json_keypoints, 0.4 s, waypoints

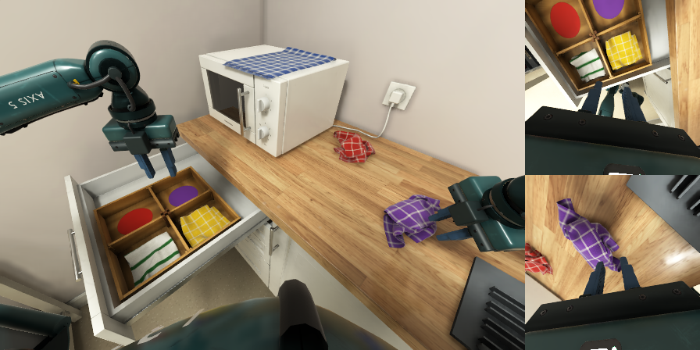R 383 -317 241, 34 3 -94, -93 -15 -34, 28. L 405 281 300, 0 1 -100, 27 -96 0, 37. Base. Head 8 42. Camera 112 12 584, 73 10 -67, 14 -99 0
{"right": {"points": [342.7, -320.0, 353.8, 405.7, -313.4, 249.1, 361.0, -320.5, 232.8]}, "left": {"points": [404.7, 280.0, 420.0, 412.4, 253.3, 299.9, 397.3, 308.0, 300.2]}, "base": [0.0, 0.0, 0.000], "head": [0.141, 0.735]}

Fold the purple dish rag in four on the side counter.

{"right": {"points": [388.9, -328.4, 412.6, 413.7, -317.0, 292.7, 365.1, -339.7, 292.5]}, "left": {"points": [404.9, 280.1, 419.8, 412.6, 253.4, 299.7, 397.5, 308.1, 299.9]}, "base": [0.0, 0.1, 0.000], "head": [0.144, 0.733]}
